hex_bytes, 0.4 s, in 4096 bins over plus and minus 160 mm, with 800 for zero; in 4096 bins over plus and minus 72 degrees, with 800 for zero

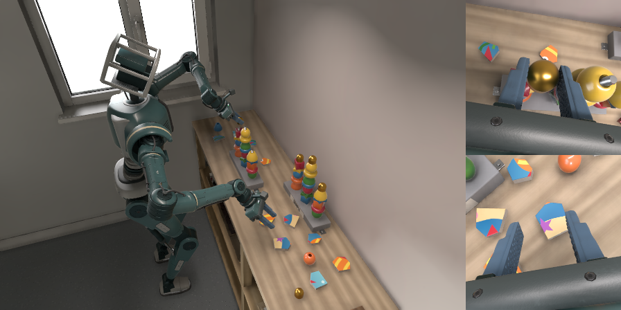R 128 1021 851, 68 72 -15, -22 0 -97, 49. L 13 891 1382, 68 72 15, 21 1 -98, 32. Base. Camera 1166, -2 63 78, 100 3 0

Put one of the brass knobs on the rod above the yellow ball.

8B5BD3A8E7787FC88F8F183EA5963C7E380180BFF6800800800
